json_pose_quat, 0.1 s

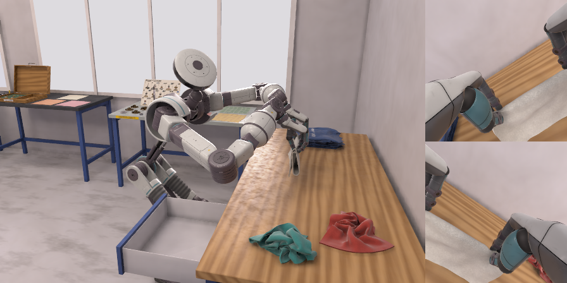R 743 0 993, 10 2 -99, 98 16 10, 3, tips 21 37 153, 29 60 154, 8 60 154. L 710 218 992, 10 2 -99, -98 -16 -10, 4, tips 22 -35 153, 30 -60 154, 4 -59 154. Base. Camera 1023 -1729 1587, -38 87 -31, 92 40 0
{"right": {"position": [0.743, 0.000, 0.993], "rotation": [0.032, 0.647, 0.761, 0.041], "gripper": 0.003, "thumb": [0.021, 0.037, 0.153], "index": [0.029, 0.060, 0.154], "middle": [0.008, 0.060, 0.154]}, "left": {"position": [0.710, 0.218, 0.992], "rotation": [0.039, -0.760, 0.648, -0.034], "gripper": 0.004, "thumb": [0.022, -0.035, 0.153], "index": [0.030, -0.060, 0.154], "middle": [0.004, -0.059, 0.154]}, "base": [0.000, 0.000, 0.000]}

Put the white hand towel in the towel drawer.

{"right": {"position": [0.725, -0.004, 1.005], "rotation": [0.037, 0.646, 0.761, 0.046], "gripper": 0.000, "thumb": [0.026, 0.074, 0.139], "index": [0.028, 0.037, 0.143], "middle": [0.007, 0.049, 0.148]}, "left": {"position": [0.692, 0.215, 1.004], "rotation": [0.044, -0.758, 0.649, -0.037], "gripper": 0.000, "thumb": [0.025, -0.072, 0.139], "index": [0.028, -0.038, 0.143], "middle": [0.007, -0.049, 0.149]}}
